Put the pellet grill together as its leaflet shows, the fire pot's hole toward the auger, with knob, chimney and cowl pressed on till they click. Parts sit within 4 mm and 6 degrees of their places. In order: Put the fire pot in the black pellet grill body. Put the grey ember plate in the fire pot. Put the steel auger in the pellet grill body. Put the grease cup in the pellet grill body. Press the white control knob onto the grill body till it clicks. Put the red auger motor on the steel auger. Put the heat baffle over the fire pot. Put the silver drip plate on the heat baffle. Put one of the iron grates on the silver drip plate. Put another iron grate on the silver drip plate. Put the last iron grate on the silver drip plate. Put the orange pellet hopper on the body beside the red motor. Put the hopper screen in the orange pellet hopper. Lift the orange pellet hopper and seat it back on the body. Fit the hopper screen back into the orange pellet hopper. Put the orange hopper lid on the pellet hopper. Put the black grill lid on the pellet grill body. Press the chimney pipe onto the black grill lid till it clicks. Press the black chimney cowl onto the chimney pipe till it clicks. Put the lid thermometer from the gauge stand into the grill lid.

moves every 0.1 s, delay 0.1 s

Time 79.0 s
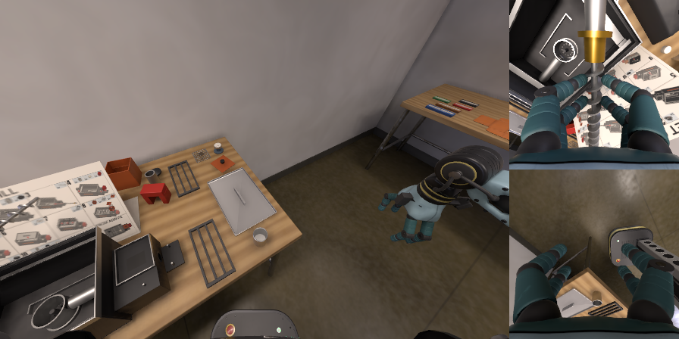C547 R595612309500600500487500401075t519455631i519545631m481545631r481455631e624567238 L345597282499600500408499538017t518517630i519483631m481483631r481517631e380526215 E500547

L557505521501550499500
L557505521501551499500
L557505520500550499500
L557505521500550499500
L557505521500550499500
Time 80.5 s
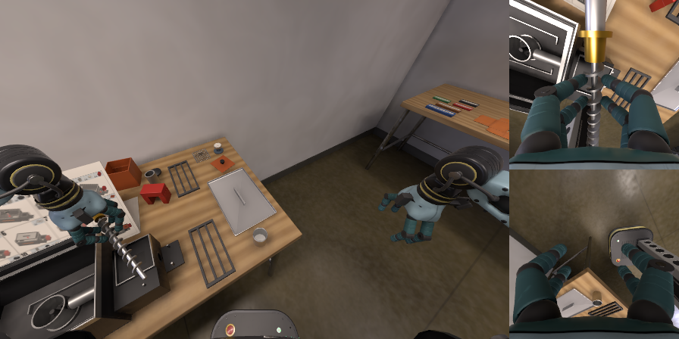C547 R595612309500600500487500401075t519455631i519545631m481545631r481455631e624567238 L408608306499600499572501570017t518517631i519484631m481483631r481517631e370545240 E500547

L557517520500550499500
L556518520500549499500
L557518521500549499500
L557517521500550499500e523544555
L557517521500550499500e528538554
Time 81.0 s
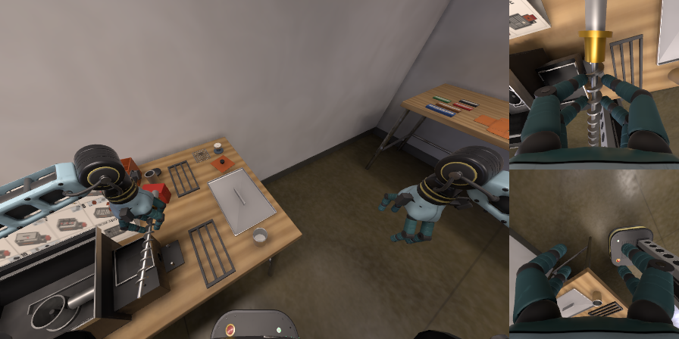C547 R595612309500600500487500401075t519455631i519545631m481545631r481455631e623567238 L429615313499600499599501512017t518517631i519484631m481483631r481517631e374565261 E500547

L556517520500550499500
L556517520500550499500
L556517520500550500500
L556518520500549500500
L554520520501548500500
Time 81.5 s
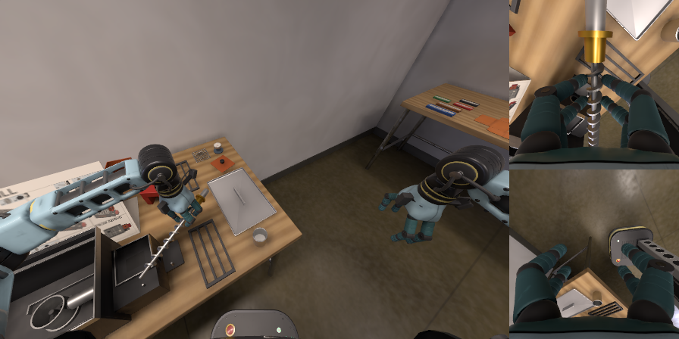C547 R595612309500600500487500401075t519455631i519545631m481545631r481455631e623567238 L451622321499600499586500448017t518517631i519484631m481483631r481517631e388576280 E500547

L548527518501543499500
L540536515501537499500
L526549508500527499500
L512557501500517500500
L498557495501509500500
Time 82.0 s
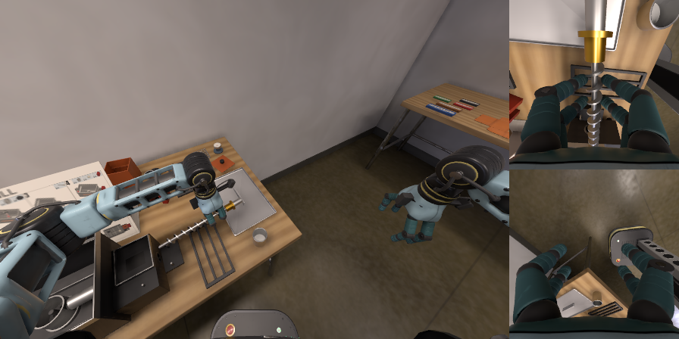C547 R595612308500600500487500401075t519455631i519545631m481545631r481455631e623567238 L465634327499600499555500416017t518517631i519484631m481483631r481517631e398581288 E500547

L489549491
L486535490
L487521491
hold
hold
